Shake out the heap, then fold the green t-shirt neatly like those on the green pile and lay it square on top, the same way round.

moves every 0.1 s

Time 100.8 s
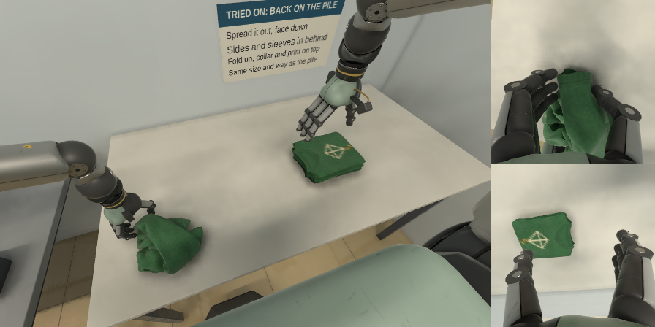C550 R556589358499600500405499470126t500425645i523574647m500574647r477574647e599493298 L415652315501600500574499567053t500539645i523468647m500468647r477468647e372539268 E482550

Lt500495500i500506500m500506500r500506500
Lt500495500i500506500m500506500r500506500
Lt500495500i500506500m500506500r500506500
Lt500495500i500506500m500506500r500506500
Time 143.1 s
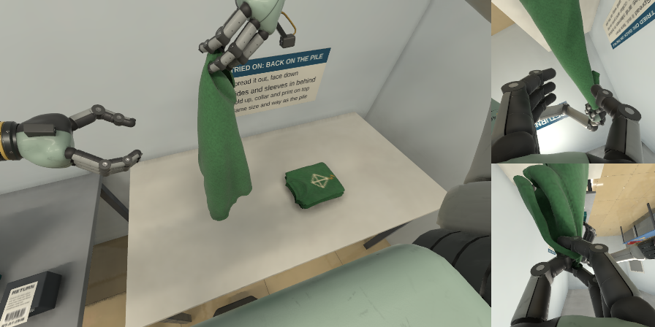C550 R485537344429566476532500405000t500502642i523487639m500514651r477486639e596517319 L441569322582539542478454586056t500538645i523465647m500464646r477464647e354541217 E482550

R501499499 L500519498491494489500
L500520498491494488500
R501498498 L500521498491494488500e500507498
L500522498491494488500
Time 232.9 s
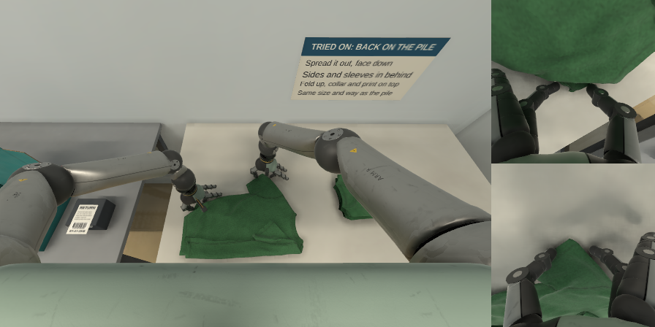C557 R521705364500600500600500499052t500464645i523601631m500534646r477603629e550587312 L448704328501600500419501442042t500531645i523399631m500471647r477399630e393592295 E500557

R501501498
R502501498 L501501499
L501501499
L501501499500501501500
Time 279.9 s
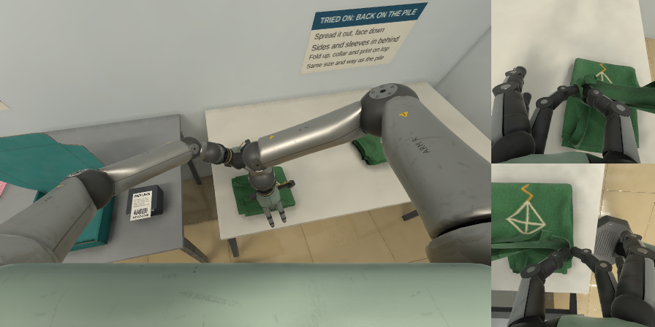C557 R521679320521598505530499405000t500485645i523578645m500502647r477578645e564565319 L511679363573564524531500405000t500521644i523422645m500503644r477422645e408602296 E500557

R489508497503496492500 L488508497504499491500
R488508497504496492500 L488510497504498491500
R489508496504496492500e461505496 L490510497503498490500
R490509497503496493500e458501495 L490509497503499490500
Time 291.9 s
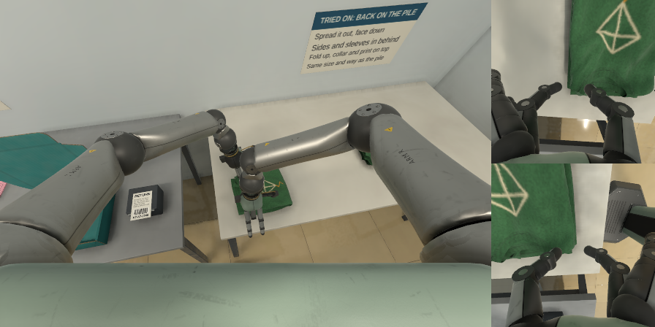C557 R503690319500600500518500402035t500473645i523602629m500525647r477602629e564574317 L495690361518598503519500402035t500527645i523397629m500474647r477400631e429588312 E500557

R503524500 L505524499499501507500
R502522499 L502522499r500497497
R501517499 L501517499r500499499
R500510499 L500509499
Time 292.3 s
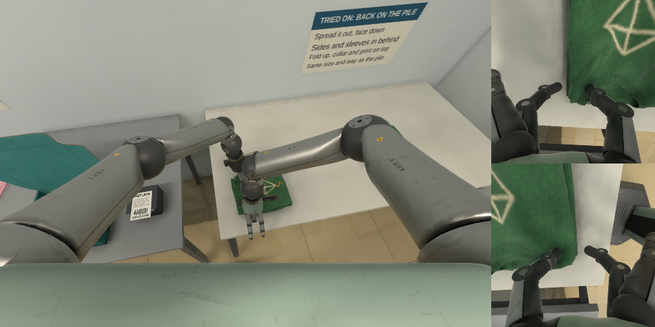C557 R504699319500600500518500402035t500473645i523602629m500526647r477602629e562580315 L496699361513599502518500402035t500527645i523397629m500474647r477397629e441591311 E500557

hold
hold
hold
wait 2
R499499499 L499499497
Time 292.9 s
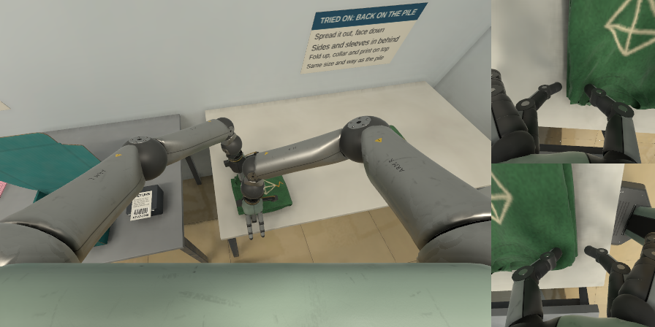C557 R504699319500600500518500402035t500473645i523602629m500526647r477602629e562581315 L496699361513599503518500402035t500527645i523397629m500474647r477397629e441591311 E500557

hold
R499499499 L499499498
hold
hold
R500501499 L500501498
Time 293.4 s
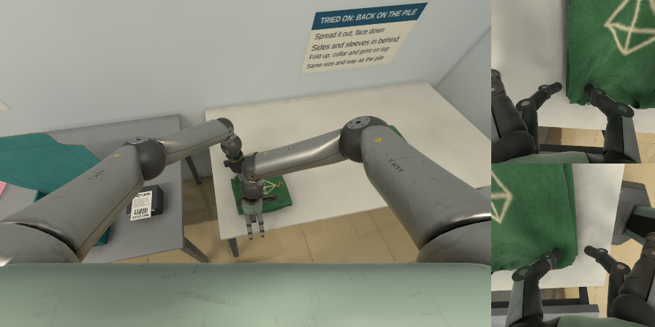C557 R504699319500600500518500402035t500473645i523602629m500526647r477602629e562581315 L495699361513599503518500402035t500527645i523397629m500474647r477397629e441591311 E500557

R500504499e495500500 L500504498
R500507500 L500507498
R499508501500499500500 L500508497500501500500
R500507500 L500506497
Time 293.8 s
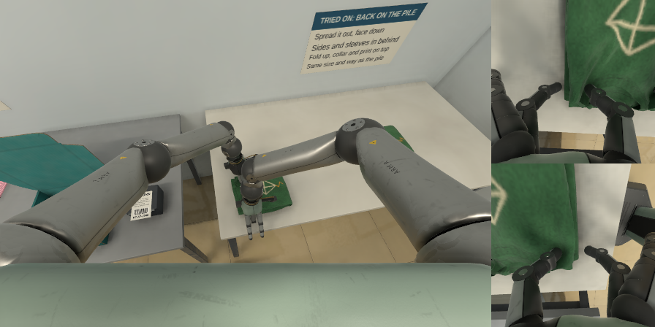C557 R503702319500600500518500402035t500473645i523602629m500526647r477602629e560582314 L496702360514599502518500402035t500527645i523397629m500474647r477397629e443593310 E500557

R500504500 L499504498
R500502499
R500502499
Rt500499500 L500500499t500500499
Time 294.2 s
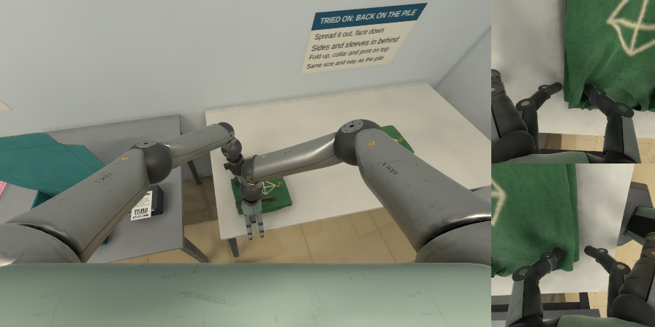C557 R503703320500600500519500402034t500474645i523602629m500526647r477602629e559582314 L495704360514599502518500402035t500527645i523397629m500474647r477397629e444593310 E500557

Lt500501499
hold
Rt500498500
hold
L500500498
Rt500497501 L500501499t500501501
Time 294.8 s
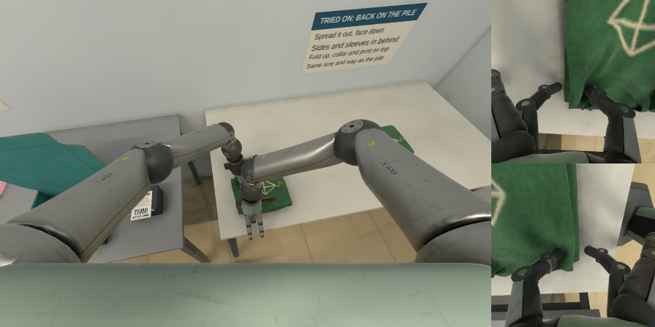C557 R503703320500600501519501402034t500474644i523602629m500526647r477602629e559582314 L496704360514599502518500402035t500527644i523397629m500474647r477397629e444593310 E500557

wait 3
Rt500497502 L500501498
Lt500501501
hold
hold
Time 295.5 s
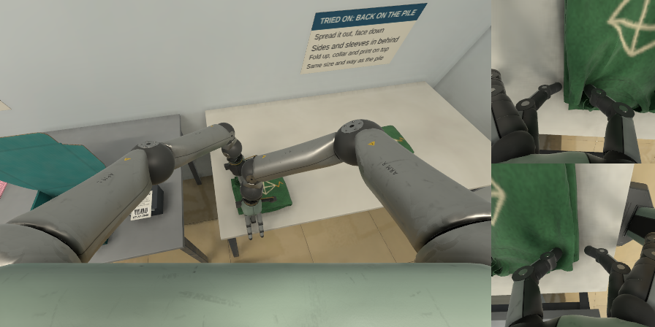C557 R503703320500600501519501402035t500473645i523602629m500526647r477602629e559582314 L496704361514599502518500402034t500526645i523397629m500474647r477397629e445593310 E500557

hold
L499501499
Lt500502501
hold
Lt500502501
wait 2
R500502499501500500500 L500501499499500500500t500502501
R500503499503500500500t500496501 L500502499498500500500
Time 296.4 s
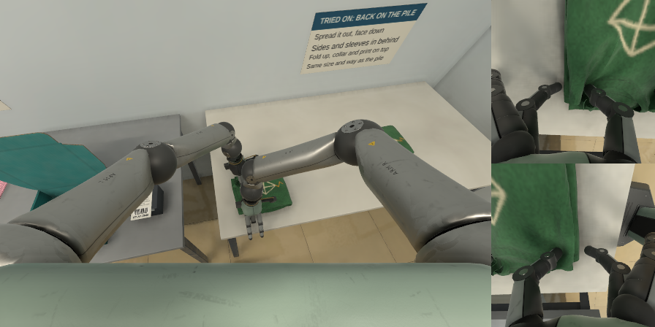C557 R503703320500600502519502402035t500473645i523602629m500526647r477602629e560582314 L496704361514599501518498402035t500527645i523397629m500474647r477397629e447593310 E500557

R501503498505500501500 L500504499496500500500
R501504498506500502500 L500504498495500499500
R501504498506500501500t500496500 L500505496497499499500t500503500e536499494
R501503498504500501500t500497500 L500503498498500500500
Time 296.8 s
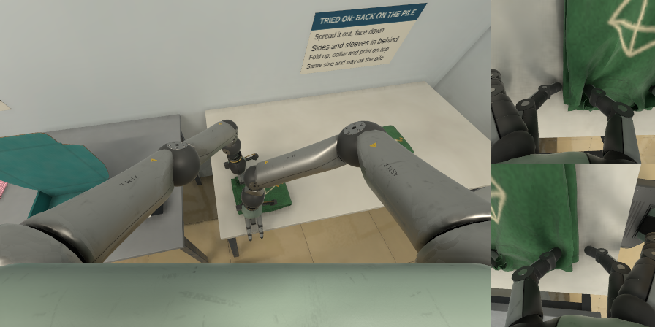C557 R503704320498599511519511402036t500472645i523602629m500526647r477602629e561583314 L495705361515599494518491402034t500526645i523397629m500474647r477397629e460591308 E500557

Re501502499 L499501499e515501495
L499501499e514499494
Lt500503501
Rt500499500
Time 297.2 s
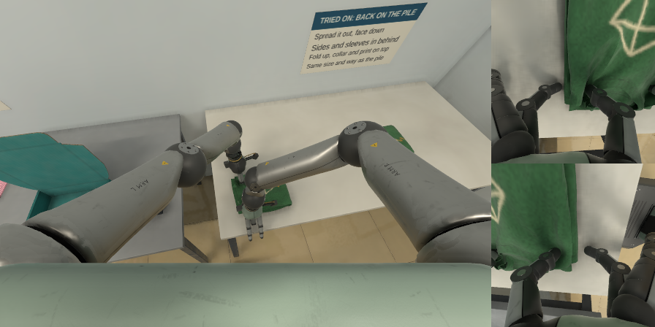C557 R503704320497599512518512402037t500471645i523602629m500525646r477602629e561583314 L496705361515599493517491402035t500528645i523397629m500475647r477397629e464591307 E500557

Rt500500501 Lt500502501
hold
Rt500501501
hold
Rt500502500m500499500 Lt500500501m500502500
Rt500505500m500496500 Lt500496500m500505500
R501501498t500506499 L499500497t500495500m500505500
R501501498t500506500m500496500 Lm500505500
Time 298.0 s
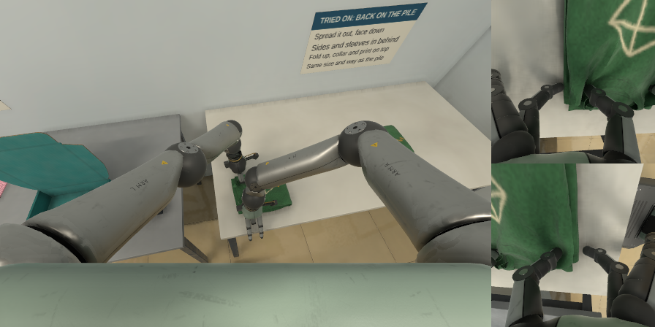C557 R503704320497599512518513402031t500474645i523602629m500522646r477602629e562583314 L496705361515599493517490402029t500526645i523397629m500479647r477397629e464591307 E500557

Rt500506500m500496500 Lt500495500m500505500
Rt500505500m500496500 Lm500505500
Rt500503500m500496500 Lt500495500m500505500
Rt500500499m500496500 Lt500495500m500505500
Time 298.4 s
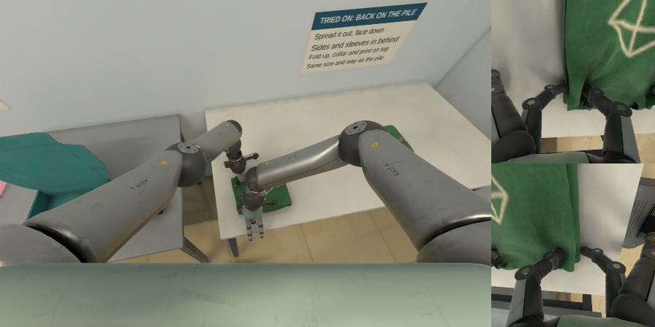C557 R503704320497599512518513402024t500477645i523602629m500518646r477602629e562583314 L496705361515599493517490402022t500523645i523397629m500484647r477397629e464591307 E500557

Rm500496500 Lt500501500m500505500
Rm500496500 L498500498t500501500m500505500
R500501498m500496500 Lm500506500
Rt500499500m500496500 L499500498m500506500
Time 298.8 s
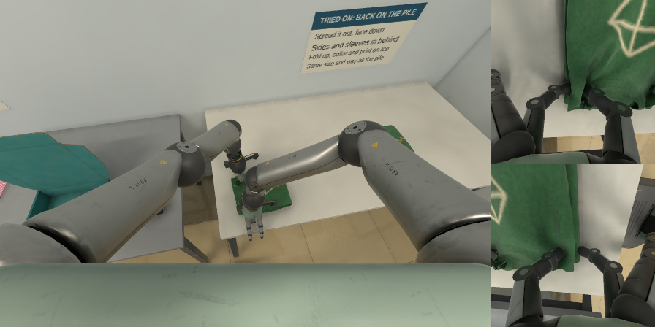C557 R503704320497599512518512402021t500476644i523602629m500514646r477602629e562583314 L496705361515599493517491402017t500524645i523397629m500489647r477397629e464591307 E500557

Rm500496500 Lm500506500
Rm500495500 Lm500506499
Rt500499501m500495500 Lm500506499
Rm500495500 Lm500506499
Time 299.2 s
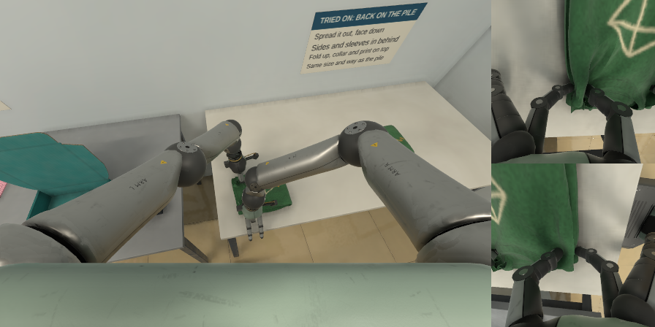C557 R503704320497599512518512402017t500475644i523602629m500509647r477602629e562583314 L496705361515599493517491402012t500524645i523397629m500495647r477397629e464591307 E500557

Rm500495500 Lm500505500
Rm500495500 Lt500495499i500501501m500507497r500501501
Rt500499500m500495500 Lt500483495i500505504m500522487r500505504
Rm500495500 Lt500473489i500506505m500534474r500506505
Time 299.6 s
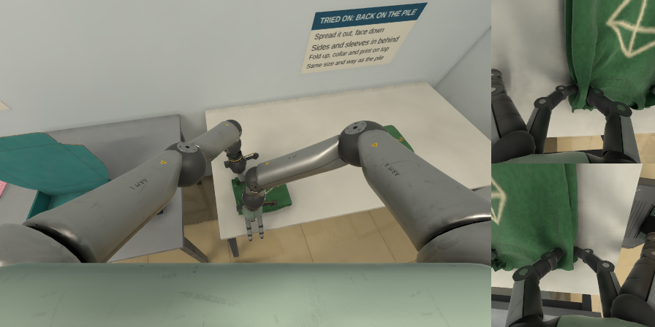C557 R503704320497599512518512402012t500475645i523602629m500505647r477602629e562583314 L496705361515599493517491402005t500523645i523398630m500500645r477398630e464591307 E500557

Rt500505499m500493497 Lt500471486i500506505m500535471r500506505
Rt500517495i500496504m500478487r500497502 Li500506505r500506505
Rt500527489i500494505m500467474r500494505 Li500506505m500534473r500506505
Rt500529487i500494505m500467473r500493505 L498500498t500473487i500507505r500507505
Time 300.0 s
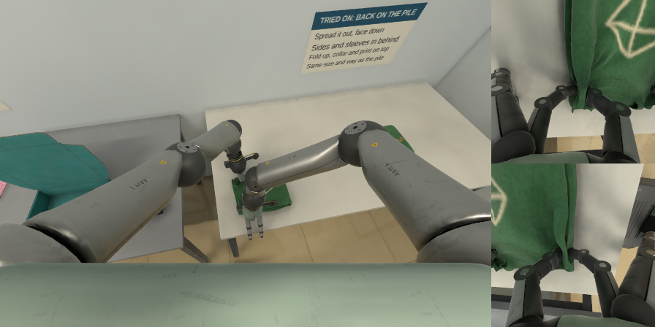C557 R503704320497599512518512402002t500478644i523599633m500497644r477599632e562583314 L496705361515599493517491402002t500520644i523406636m500501644r477406636e464591307 E500557

Ri500494505r500494505 Li500507504r500507505
Ri500494505r500494505 Li500507504r500506504
Ri500493505r500493504 Li500507504r500506504
Ri500493505r500493505 Li500507504
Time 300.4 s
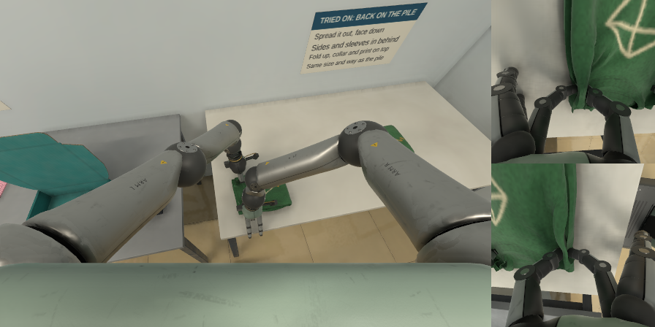C557 R503704320497599512518512402002t500478644i523591638m500497643r477591639e562583314 L496705361515599493517491402002t500520644i523414641m500501644r477413641e464591307 E500557

Ri500496503r500494504 Li500507504
Ri500496503r500493504 Li500506503r500501501
R500502497i500497502r500495503
Ri500499500 Li500503501r500500499
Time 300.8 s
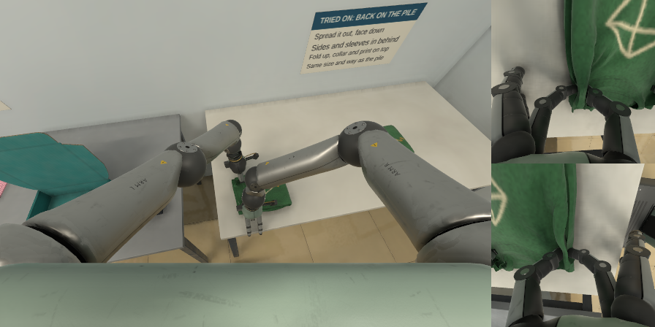C557 R503704320497599512518512402002t500478644i523588641m500497643r477585642e562583314 L496705361515599493517491402002t500520644i523421644m500501644r477413642e464591307 E500557

R501501497r500497501 Lr500498499
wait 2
R500501498r500496502
Rr500495502
hold
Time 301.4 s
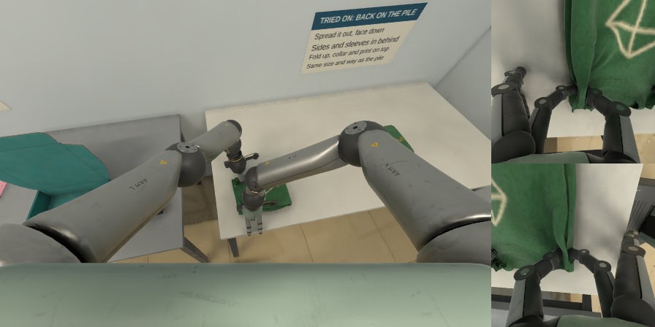C557 R503704320497599512518512402002t500478644i523584643m500497643r477583643e562583314 L496705361515599493517491402002t500520644i523422645m500501644r477413641e464591307 E500557

Rr500495502
L498499498
R501499498 L499497499
R501496498 L499495498
R502492498501500500500 L501494495500499500500
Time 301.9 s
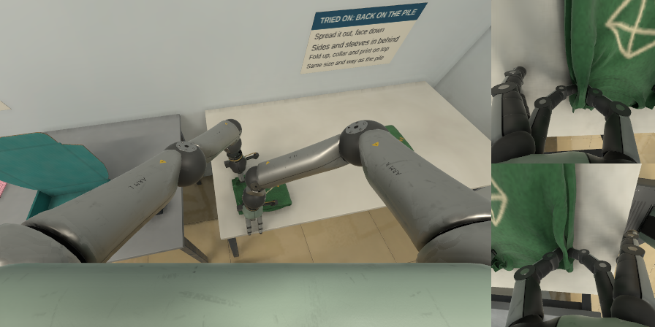C557 R503703319498599512518512402001t500478644i523584643m500497643r477579644e562583314 L496704361515599493517491402002t500520644i523422645m500501644r477413641e464591307 E500557

R503489498 L501488497e477499505
R503487498 L501483500501500499500e473501506
R503487499 L499481500e477501504
R502487498500500499500 L501483499e487499503
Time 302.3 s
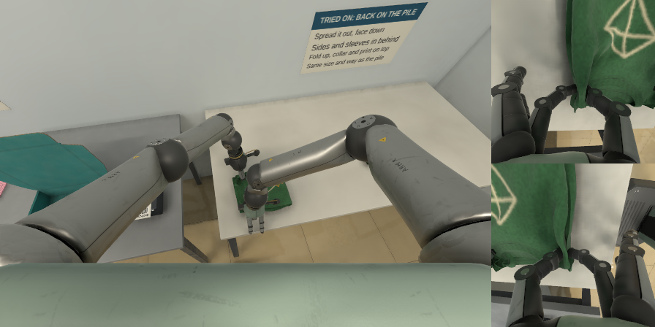C557 R505699319497599513518513403001t500478644i523583643m500497643r477578645e565580315 L497699361515599494518491402002t500520644i523422645m500501644r477413641e453591310 E500557

R502488498 L502486498e493497503
R503490499 L502488499
R503492499 L501491499
L501494499
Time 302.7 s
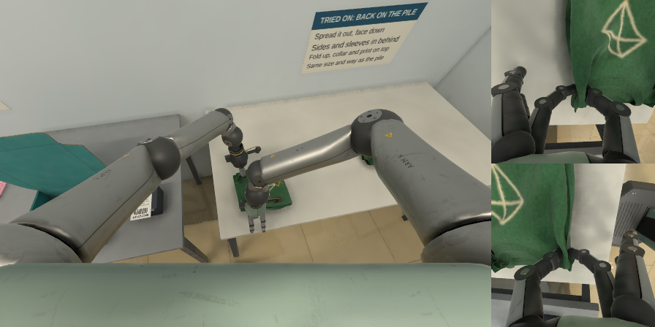C557 R506694319498599513518513403001t500478644i523583643m500497643r477578645e566577316 L498694362515599494518491402002t500520644i523422645m500501644r477413641e449590311 E500557

R500498499
hold
hold
hold
R502495499 L501494498
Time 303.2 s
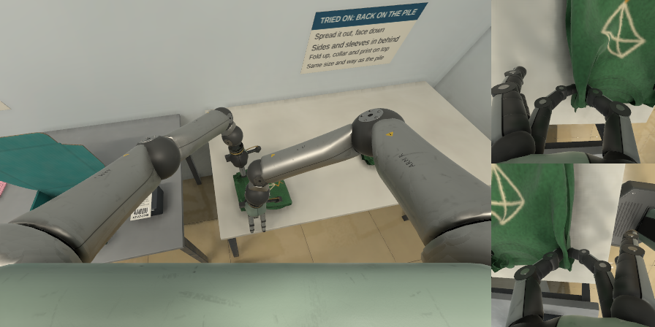C557 R506694319498599512518513403001t500478644i523583643m500497643r477578645e566577316 L498694362516599494518491402002t500520644i523422645m500501644r477413641e449590311 E500557

R504490500 L504489498
R506485501 L506484498
R508482500 L508481499
R509479501501500500500 L508479499
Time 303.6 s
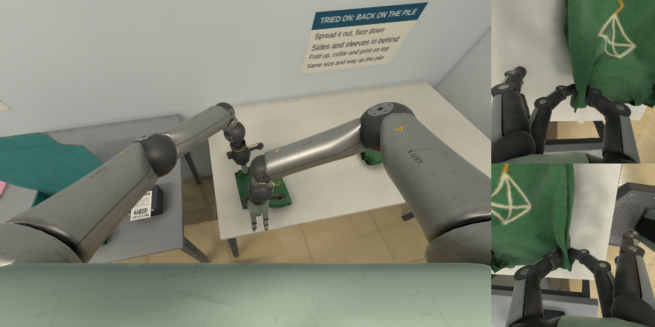C557 R508688319498599513518513403001t500478644i523583643m500497643r477578645e570573317 L500688362515599494518491402002t500520644i523422645m500501644r477413641e448589312 E500557

R509479501 L509479499
R508479501 L508478499
R507479500 L508478499
R508479501 L507478499
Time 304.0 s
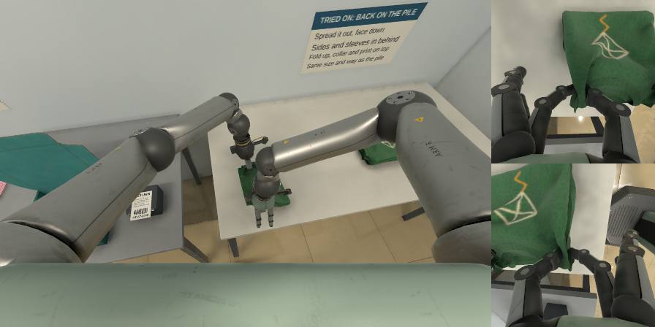C557 R512680320498599513519514403001t500478644i523583643m500497643r477578645e575566317 L504680362515599494518491402002t500520644i523422645m500501644r477413641e447586313 E500557

R508479501 L508478500
R508479500e509483501 L508478500
R507479500e508482501 L508478499
R507478501 L507477500
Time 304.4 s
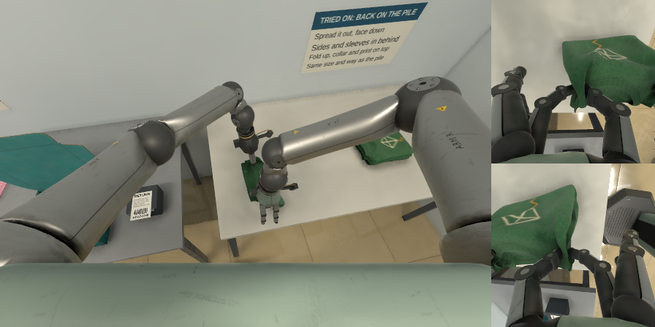C557 R515671321498599513519514403001t500478644i523583643m500497644r477578645e579559317 L507671363515599494518491402002t500520644i523422645m500501644r477413641e448582315 E500557

R507478500 L506478499
R506478499 L506478499
R506478500 L506477500e505485505
R505478500 L505477499e503482506
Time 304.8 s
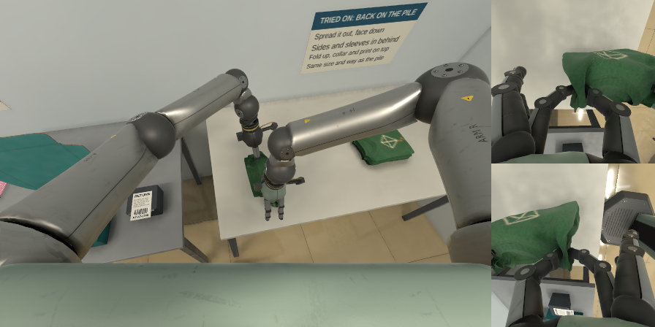C557 R519661321498599513518514403001t500478644i523583643m500497644r477578645e584553317 L511661363515599494518491402002t500520644i523422645m500501644r477413641e449577317 E500557

R504478500 L504478499e502482505
R503478500 L503477499e502483504
R503478499 L502477499e502482504
R502477499 L502477499e503480505
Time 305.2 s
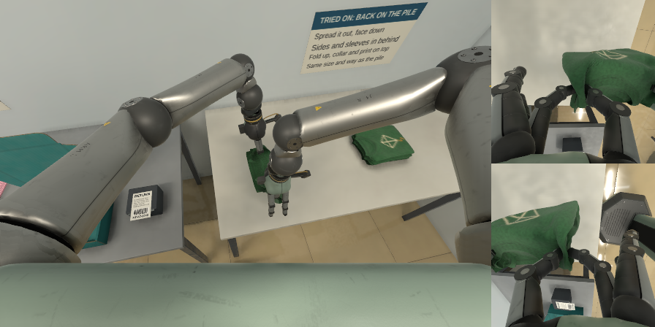C557 R520651322498599513519514403001t500478644i523583643m500497644r477578645e587546316 L512651364515599494518491402002t500520644i523422645m500501644r477413641e448570319 E500557

R502477499 L502477498e502479505
R502478499 L502477498e501479504
R502477500 L502476499e502479503
R502477499 L501476499e502480502
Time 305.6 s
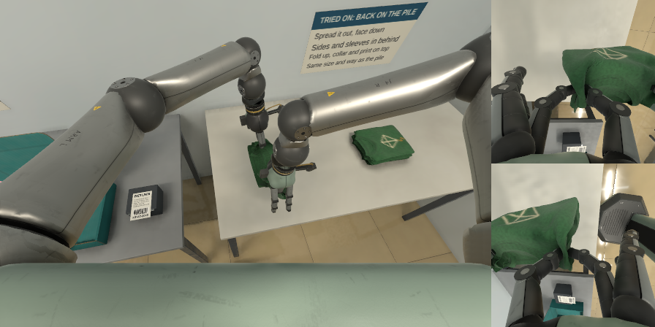C557 R522642322498599513519514403001t500478644i523583643m500497644r477578645e589540315 L514641364515599494518491402002t500520644i523422645m500501644r477413641e447561321 E500557

R501478499 L501478498e503481502
R500482499 L500481498e502485501
R499487499 L500486498e503488501
R499493499 L499493498
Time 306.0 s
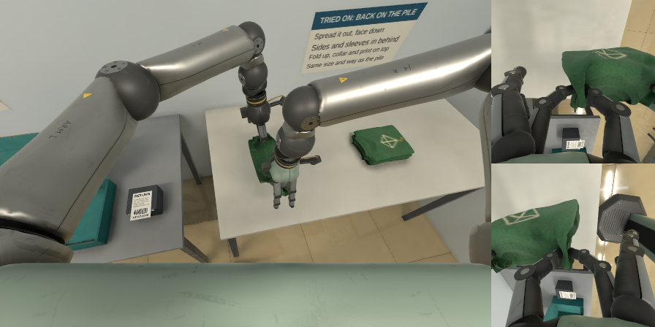C557 R522634322498599513519514403001t500478644i523583643m500497644r477578645e590534313 L514634364515599494518491402002t500520644i523422645m500501644r477413641e447554322 E500557

L499497499
R499499499
R499499499
hold
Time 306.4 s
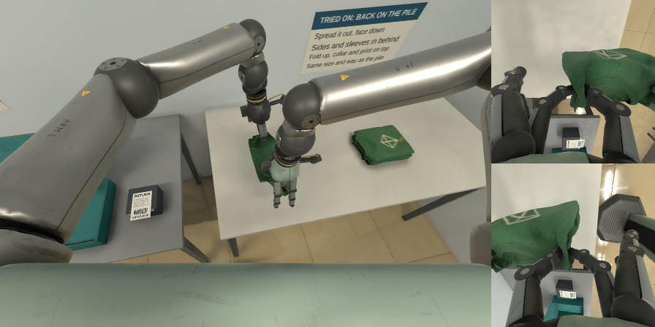C557 R522634322498599513519513403001t500478644i523583643m500497644r477578645e590534313 L514633364515599494518491402002t500520644i523422645m500501644r477413641e447554322 E500557

hold
hold
hold
R498499498
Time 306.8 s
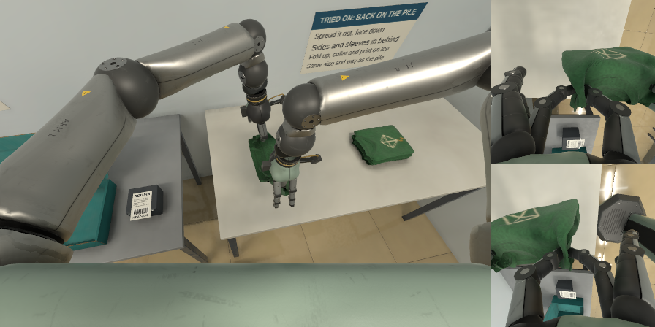C557 R522634322498599513519513403001t500478644i523583643m500497644r477578645e590534313 L514633364515599494518491402002t500520644i523422645m500501644r477413641e447554322 E500557

hold
L498499498
hold
hold
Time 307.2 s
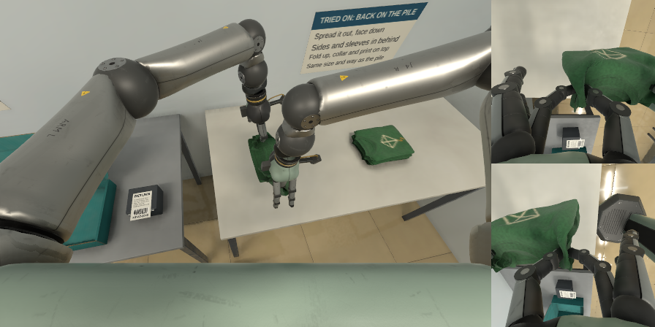C557 R522633322498599513519513403001t500478644i523583643m500497644r477578645e590534313 L514633364515599494518491402002t500520644i523422645m500501644r477413641e447554322 E500557

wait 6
B501498500
B503493500
B505487500
B507481500
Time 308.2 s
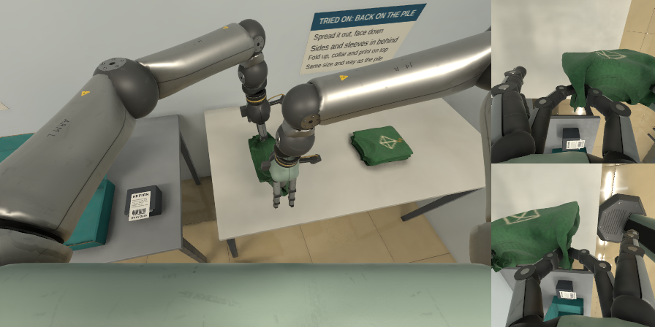C557 R522633322498599513519513403001t500478644i523583643m500497644r477578645e591534314 L514633364515599494518491402002t500520644i523422645m500501644r477413641e448554323 E500557

B509475500
R503500499 B512470500
B514465500
B515459499
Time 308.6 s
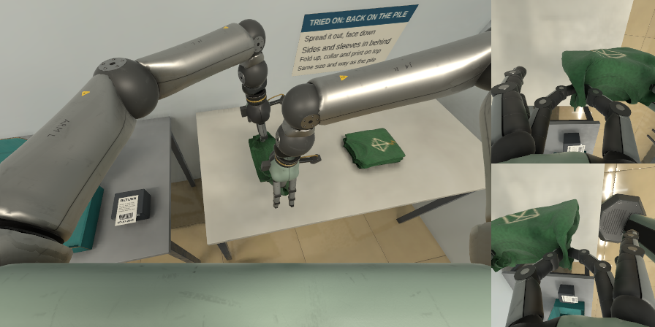C557 R522634322498599513519513403001t500478644i523583643m500497644r477578645e590534314 L514633364515599494518491402002t500520644i523422645m500501644r477413641e447554322 E500557

B517455500
B518452500
B520447500
B521444500
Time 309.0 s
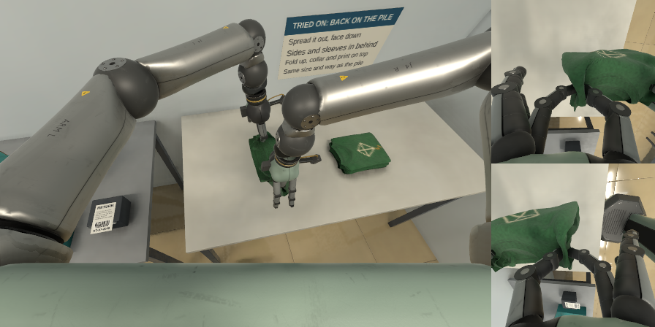C557 R522634322498599513519513403001t500478644i523583643m500497644r477578645e591534314 L514633364515599494518491402002t500520644i523422645m500501644r477413641e448554322 E500557

B523440499
B524437499
B525436500
B525435500
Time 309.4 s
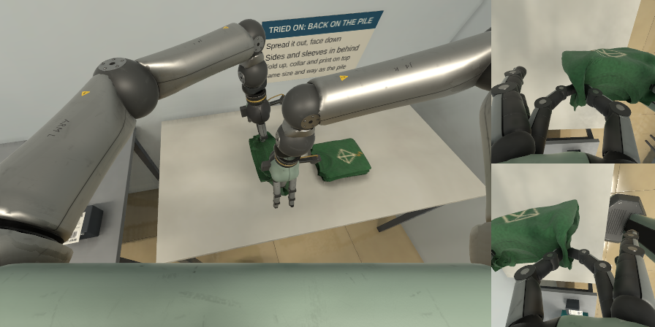C557 R522634322498599513519513403001t500478644i523583643m500497644r477578645e590534313 L514633364515599494518491402002t500520644i523422645m500501644r477413641e447554322 E500557

B526432500
B526431500
B526432500
B526432499
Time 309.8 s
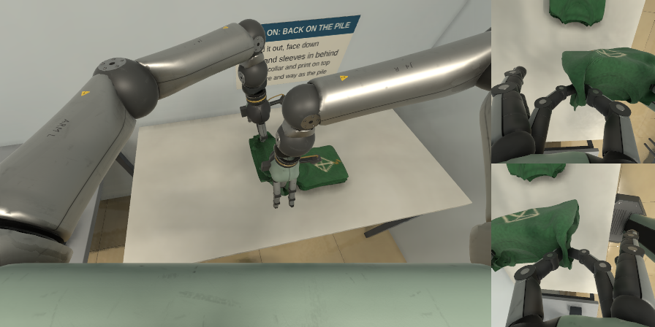C557 R522634322498599513519513403001t500478644i523583643m500497644r477578645e590534313 L514633364515599494518491402002t500520644i523422645m500501644r477413641e447554322 E500557

B526433499
B526433500
B525436500
B523439500
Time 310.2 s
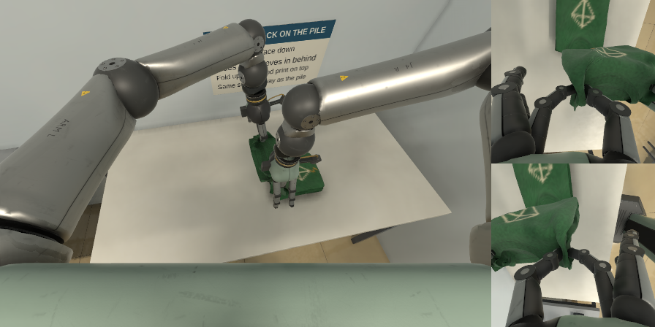C557 R522634322498599513519513403001t500478644i523583643m500497644r477578645e590534313 L514633364515599494518491402002t500520644i523422645m500501644r477413641e446554322 E500557

B522441499
B521445500
B520449500
B518451500
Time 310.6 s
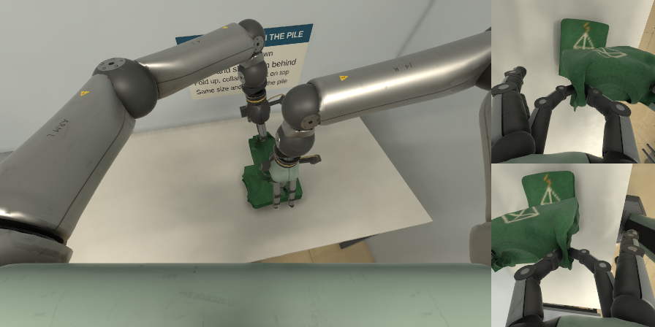C557 R521634322498599513519513403001t500478644i523583643m500497644r477578645e589534314 L514633364515599494518491402002t500520644i523422645m500501644r477413641e446554322 E500557

B516457500
B514462500
B513466499
B511471500
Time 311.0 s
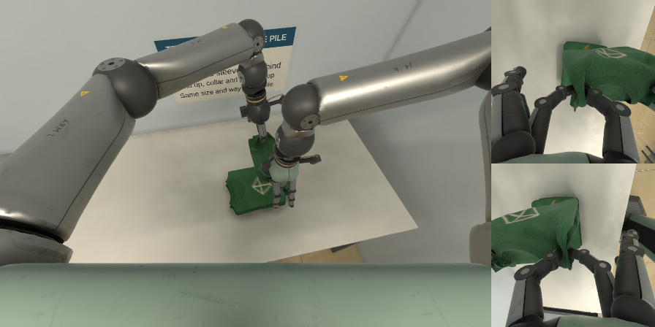C557 R521634322498599513519513403001t500478644i523583643m500497644r477578645e589534313 L513633364515599494518491402002t500520644i523422645m500501644r477413641e446554322 E500557

B509478500
B507483500
B504489500
B502494500
